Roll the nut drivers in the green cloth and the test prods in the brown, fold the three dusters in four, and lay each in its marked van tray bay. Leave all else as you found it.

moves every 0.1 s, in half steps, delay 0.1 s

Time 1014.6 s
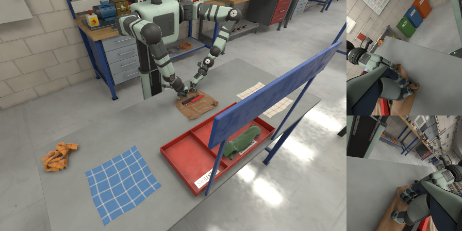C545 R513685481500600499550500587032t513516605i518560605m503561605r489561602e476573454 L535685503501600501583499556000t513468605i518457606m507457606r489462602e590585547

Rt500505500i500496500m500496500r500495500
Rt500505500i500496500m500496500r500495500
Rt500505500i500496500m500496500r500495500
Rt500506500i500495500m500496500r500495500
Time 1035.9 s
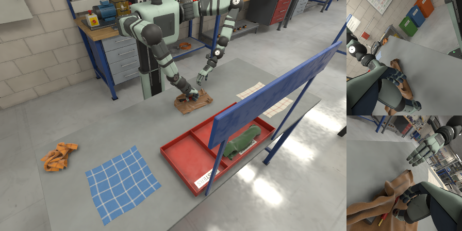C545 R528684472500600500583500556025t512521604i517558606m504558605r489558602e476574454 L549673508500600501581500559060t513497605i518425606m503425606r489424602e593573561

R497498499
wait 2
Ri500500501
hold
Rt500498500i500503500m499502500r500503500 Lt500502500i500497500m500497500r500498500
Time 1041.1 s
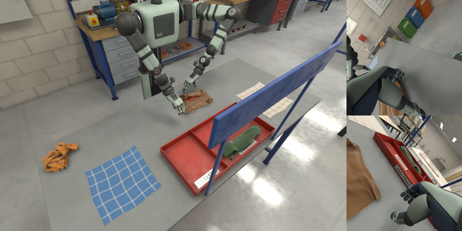C545 R507671435505600506576500435040t512513604i518566605m504566605r489566602e452561447 L527680496500600500583500556081t513510603i518411604m503410606r489410602e586581539

L506500492
L504500492
L504498492
L506496492
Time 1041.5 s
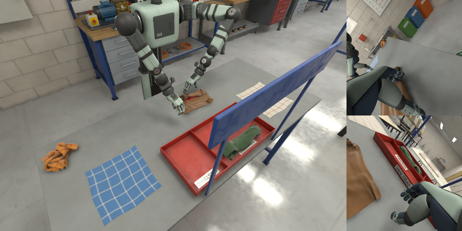C545 R507671435505600506576500435040t512513604i518566605m504566605r489566602e452561447 L529680494500600500583500556081t513510603i518411604m503410606r489410602e586580538

L506496492
L504496494
L506496494
L506498492
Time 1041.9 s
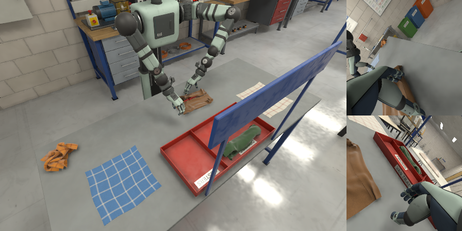C545 R507671435505600506576500435040t512513604i518566605m504566605r489566602e452561447 L530679492500600500583500556081t513510603i518411604m503410606r489410602e585580538

L506498492
L504498492
L506498492
L506500492
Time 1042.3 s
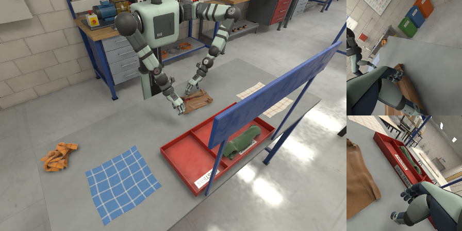C545 R507671435505600506576500435040t512513604i518566605m504566605r489566602e452561447 L532679490500600500583500556081t513510603i518411604m503410606r489410602e585579537

L506500494
L504498494
L504498492
L506500492
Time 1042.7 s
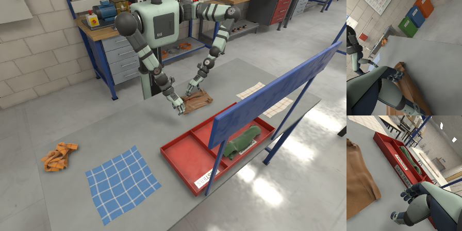C545 R507671435505600506576500435040t512513604i518566605m504566605r489566602e452561447 L533679487500600500583500556081t513510603i518411604m503410606r489410602e585579537

L506500492
L504498492
L504498492
L506500492
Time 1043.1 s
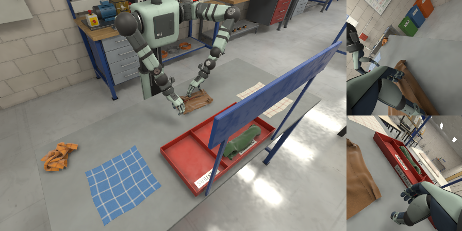C545 R507671435505600506576500435040t512513604i518566605m504566605r489566602e452561447 L534679486500600500583500556081t513510603i518411604m503410606r489410602e584579536

L506500494
L506498494
L506498492
L506498492
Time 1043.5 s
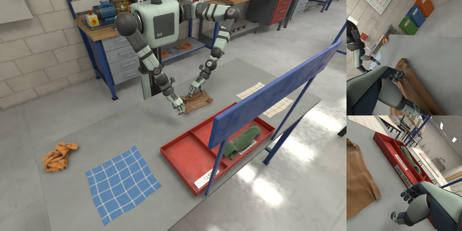C545 R507671435505600506576500435040t512513604i518566605m504566605r489566602e452561447 L536679484500600500583500556081t513510603i518411604m503410606r489410602e584579535

L504500492
L504500492
L504498492
L506498492
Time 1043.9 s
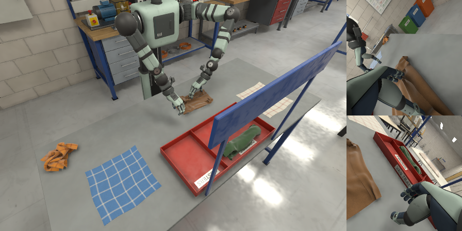C545 R507671435505600506576500435040t512513604i518566605m504566605r489566602e452561447 L537679482500600500583500556081t513510603i518411604m503410606r489410602e583580535

L506498492
L506498494
L506498494
L506500492
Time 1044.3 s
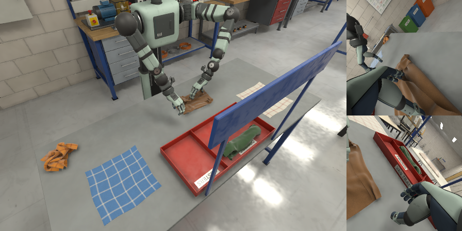C545 R507671435505600506576500435040t512513604i518566605m504566605r489566602e452560447 L539679479500600500583500556081t513510603i518411604m503410606r489410602e583580534

L504500492
L504498492
L504500492
L504502494e499510498
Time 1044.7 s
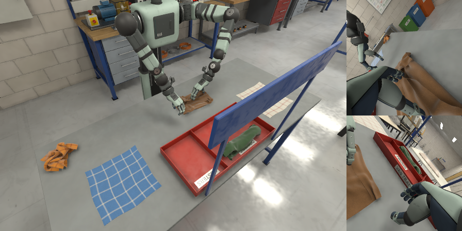C545 R507671435505600506576500435040t512513604i518566605m504566605r489566602e452560447 L540679477500600500583500556081t513510603i518411604m503410606r489410602e582580533

L504504494e499512498
L506504494
L504504494
L504506494
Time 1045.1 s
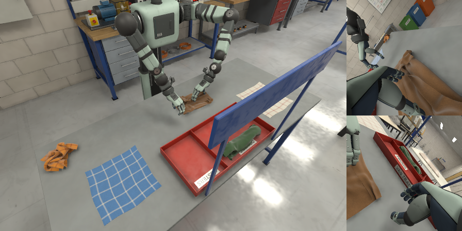C545 R507671435505600506576500435040t512513604i518566605m504566605r489566602e452561447 L541680476500600500583500556081t513510603i518411604m503410606r489410602e582581533

L504506494
L504504494
L504504494
hold
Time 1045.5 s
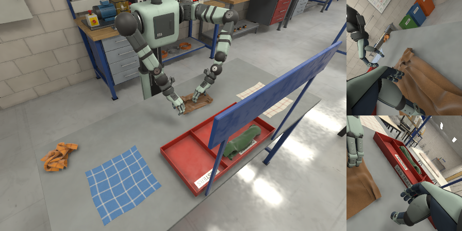C545 R507671435505600506576500435040t512513604i518566605m504566605r489566602e452560447 L543681474500600500583500556081t513510603i518411604m503410606r489410602e581583532

L500500500
hold
hold
R504498505500504500500t500502500i500498500m500498500r500499500 L503486503500496500500t500495501i500501500m500502499r500501500
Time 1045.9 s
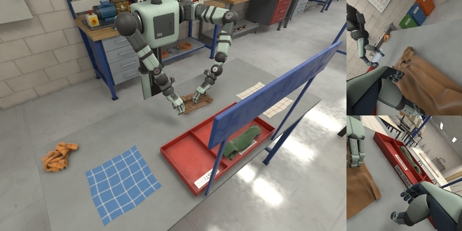C545 R507671435505600506576500435040t512513604i518566605m504566605r489566602e452560447 L543682473500600500583500556081t513510603i518411604m503410606r489410602e581583531

R507498508498506501500t500504500m500499500r500498500 L506472504498490501500t500491501i500505501m500505499r500505500
R508500512498508501500t501509499i499495499m500497499 L508464506499488503500t500489501i500508501m500508500r500508500
R510500511500508500500t501500500i500499500m500499500 L511466507501488502500t500489500i500510500m500510500r500510500
R509500510500506500500t500498500 L512480505500480500500t500489500i500510500m500511500r500511500
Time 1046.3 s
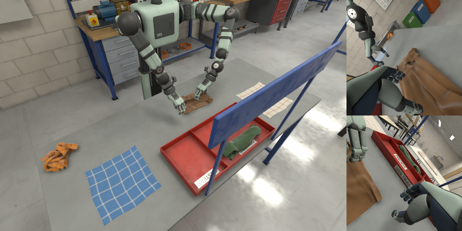C545 R509671437504600505572500431031t513519604i518562605m504563605r489564602e455561448 L545675474499600500578501563067t513499605i518420605m503418605r489418602e584579535

R509500508499506498500 L513490502501470502500t500490500i500510500m500511500r500511500
R509500510499506498500 L515494501501466502500t500495500i500505500m500511500r500511500
R511500509500504500500 L515494501501466502500t500496500i500505500m500505500r500505500
R509502510500504500500 L513496502501466502500i500501500m500499500r500504500e510506518
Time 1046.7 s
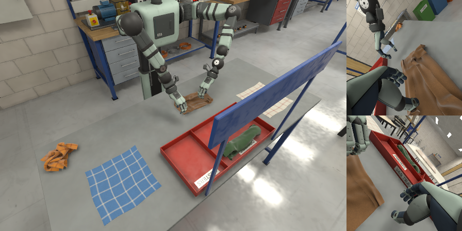C545 R511671439505600505569500428035t513515604i518563605m504564605r489564602e458561448 L548674474498600500561501580048t513490605i518429605m503431605r489431602e586578540

R509502510500506500500 L515496501503466501500t500491499i500504500m501500500e509508516
R509502510500506500500 L515494501503466501500t499500500i500501500m500502500
R509502510500506500500 L513494502500466500500t500497500i500503500m500502500
R508502510500504500500 L513496502500466500500t500503500i500501500m500502500
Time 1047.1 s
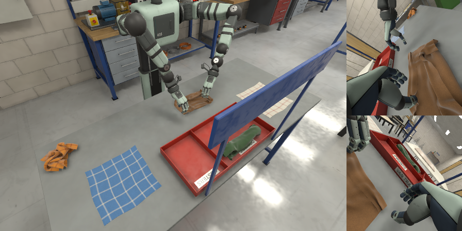C545 R514672440505600505567500425035t513515604i518563605m504564605r489564602e461562449 L551673474497600501541501591043t513486604i518431605m504431605r489432602e588579543

R509500510498504501500 L515494501501466502500t500502500
R509502510500506500500 L515494501501466502500m500501500
R509502510500506500500 L513496502501466502500
R509502510500506500500 L510500499501466502500
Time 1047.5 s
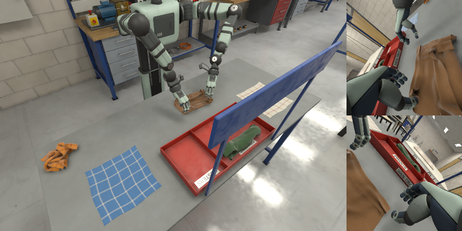C545 R516673442505600505564500423035t513515604i518563605m504564605r489564602e464563450 L555672474496600500516501599044t513488604i518432605m504432605r489432602e589579545

R507504508500506500500 L506504498501470502500
R507504508 L501504497500470500500
R507502508499504498500 L501504496500470500500
R507502508499506498500 L503504495500470500500e494514487
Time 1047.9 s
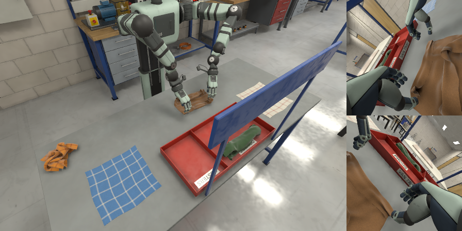C545 R518674444506600504560500420035t513515604i518563605m504564605r489564602e468564452 L556673473495600499489500599044t512488604i518432605m504432605r489432602e588580543

R505504509500506500500 L505504496500470500500
R508504510500506500500 L504506499499470503500
R507504508500506500500 L503504497499470503500
R507502508498504501500 L503504497501470502500
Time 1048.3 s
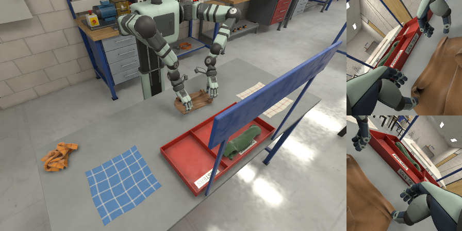C545 R520675445506600504557500418035t513515604i518563605m504564605r489564602e470566453 L558675472494600497469501595044t512488604i518432605m504432605r489432602e587582541

R507502508500504500500 L503504495501470502500
R507504508500506500500 L503504495500470500500
R507504508500506500500 L501504497500472500500
L502502499500482500500
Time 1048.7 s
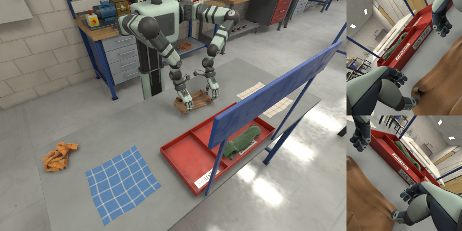C545 R522676447506600504554500416035t513515604i518563605m504564605r489564602e474567454 L559676471494600496448500586044t512488604i518432605m504432605r489432602e584584536

hold
R499498503
L496498501500500500500
hold
hold
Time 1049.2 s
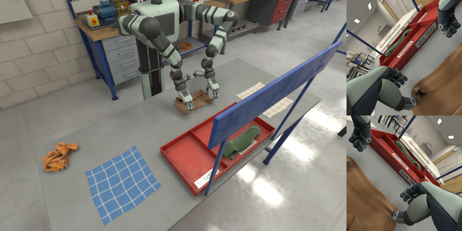C545 R522676447506600504553500415035t513515604i518563605m504564605r489564602e475568455 L559676471494600496444500583044t512488604i518432605m504432605r489432602e583584534

hold
L499500503
R498500501 L499502503
R496504501501500502500 L496506501502500499500
R494508502 L496508499504500499500
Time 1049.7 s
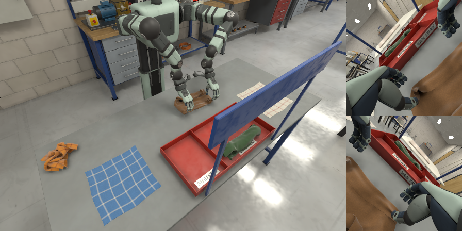C545 R522676447506600504553500415035t513515604i518563605m504564605r489564602e475568455 L559676471494600496444500583044t512488604i518432605m504432605r489432602e583585534

R496510501501500504500 L496510499504500499500
R496510501 L496510499504500501500
R497510503501500504500 L496510501504500501500
R496508501 L496510499504500499500
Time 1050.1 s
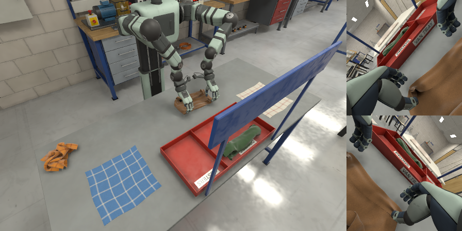C545 R522679447503600505553502415035t513515604i518563605m504564605r489564602e475569455 L558679470494600499444497583044t512488604i518432605m504432605r489432602e582586532

R496508501501500502500 L494510500504500499500
R494508502501500504500 L494508500
R494510502 L496508499502500499500
R496510501 L498510501
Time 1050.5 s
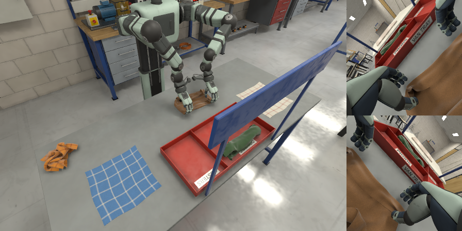C545 R521681447500600506553505415035t513515604i518563605m504564605r489564602e476571455 L558681470494600502444495583044t512488604i518432605m504432605r489432602e580587530

R498510501 L499510503502500499500
R499508503 L499510503
R499508503 L498510501
R498508501 L498508501
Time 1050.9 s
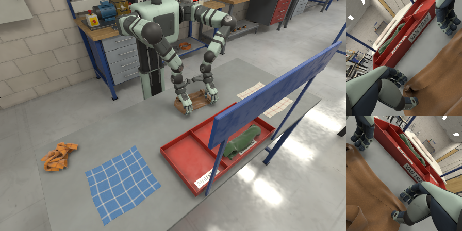C545 R521683447500600506553505415035t513515604i518563605m504564605r489564602e477573455 L558684470495600503444495583044t512488604i518432605m504432605r489432602e579589529

L498506501
hold
R499500503 L499498503
hold
hold
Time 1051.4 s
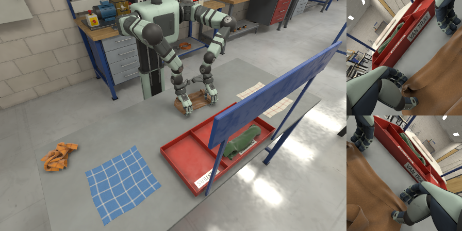C545 R521684447500600506553505415035t513515604i518563605m504564605r489564602e477574455 L558685470495600503444495583044t512488604i518432605m504432605r489432602e579589529

hold
Rt500503500i500496500m500497500r500497500 Lt500497500i500503500m500503500r500503500
Rt500505500i500495500m500495500r500495500 Lt500495500i500505500m500505500r500505500
Ri500494500m500495500 Li500505500m500505500r500505500
Rt500504500i500494500m500495500r500496500 Lt500496500i500505500m500505500r500505500
Rt500503500i500494500m500495500r500496500 Lt500496500i500505500m500505500r500505500
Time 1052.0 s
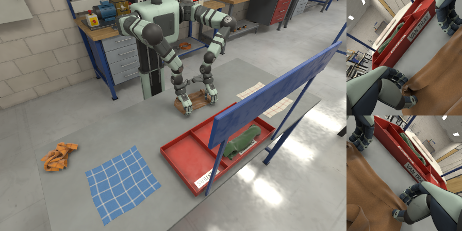C545 R521684447500600506553505415026t513520604i518558606m504559605r489560602e477574455 L558685470495600503444495583035t513484604i518437605m504437605r489437602e579589529

Rt500503500i500494500m500495500r500496500 Lt500496500i500505500m500505500r500505500
Rt500504500i500494500m500495500r500496500 Lt500496500i500505500m500505500r500505500
Rt500504500i500494500m500495500r500496500 Lt500496500i500505500m500505500r500505500
Rt500504500i500494500m500495500r500496500 Lt500496500i500505500m500505500r500505500
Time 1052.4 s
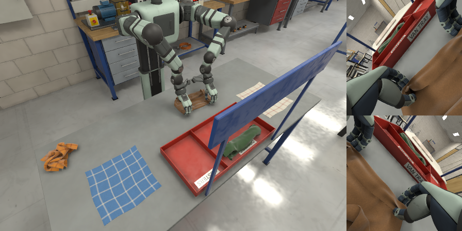C545 R521684447500600506553505415016t513523604i518551606m504553605r489555602e477574455 L558685470495600503444495583025t513480604i518443605m504443605r489443602e579589529

Rt500504500i500494500m500495500r500496500 Lt500496500i500505500m500505500r500505500
Rt500504500i500493500m500495500r500496500 Lt500496500i500505500m500505500r500505500
Rt500504500i500493499m500494500r500496500 Lt500496500i500506500m500505500r500506500
Rt500504500i500493498m500494500r500496500 Lt500495500i500506500m500505500r500506500
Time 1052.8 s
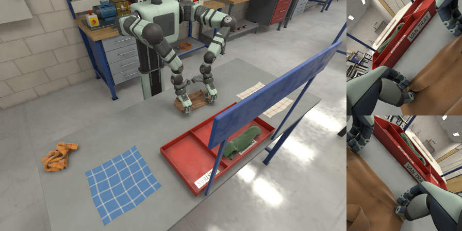C545 R521684447500600506553505415007t513527604i518545606m504548606r489551602e477574455 L558685470495600503444495583016t513476605i518448605m504448605r489448602e579589529

Rt499505500m500494499r500496500 Lt500495500i500506500m500505500r500506500
Rt500505500m500494499r500496500 Lt500495500i500506500m500505500r500506500
Rt500506499i499498499r500495500 Lt500495500i500506499m500505500r500506500
Rt500508499m500497500r500495500 Lt500495500i500507498m500506500r500506500
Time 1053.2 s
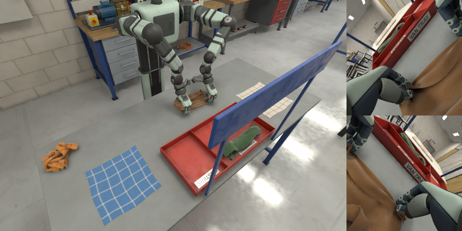C545 R521684447500600506553505415000t513530605i519540605m503540605r489546602e477574455 L558685470495600503444495583003t513471605i518455606m504454606r489456603e579589529

Rt500507499m500499500r500495500 Lt500494500i500506498m500506500
Rt501513496i499492497m500497498r500495500 Lt500493500m500506500r500503499
Rt502523490i498486494m501494496 Lt500494499i500501500m500502499
Rt504530484i497482490m501491494 Lt501485495i499507498m500506497
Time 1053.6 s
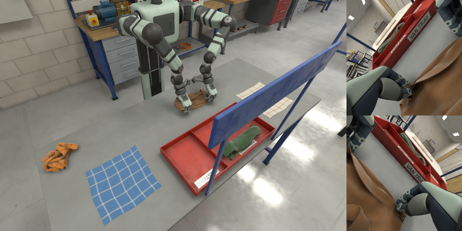C545 R521684447500600506553505415000t513532605i518540605m503540606r489540602e477574455 L558685470495600502444495583000t513469606i518458605m503458607r489461602e579589529

Rt504530485 Lt502474489i498514494m501510495
Rt504526486i498487493 Lt504467483i497518491m501512493
hold
hold
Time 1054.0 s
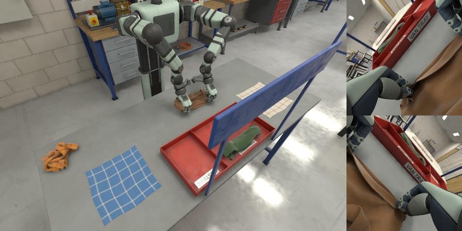C545 R521684447500600506553505415000t512536604i517536603m504542606r489538602e477574455 L558685470495600503444495583000t513468606i518459605m504459607r489462602e579589529

hold
hold
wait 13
R499492503 L496494501
R497486503 L497488503
